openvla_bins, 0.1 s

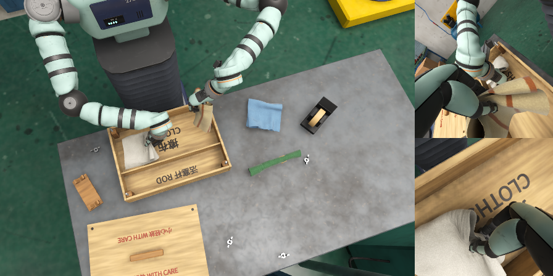R -231 23 1257, -66 53 53, 59 -7 81, 1, tips 13 27 106, 18 40 105, 3 40 106. L -35 -108 1091, -1 31 95, 93 -35 13, 0, tips 13 -29 105, 18 -41 105, 4 -42 106. Base. Camera 2091, 1 -31 -95

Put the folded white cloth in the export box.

129 127 127 129 130 128 111 128 118 129 128 139 128 128 137 128 128 128 128 128 128 128 0 128 128 128 128 128 128 128 128 128 128 128 128
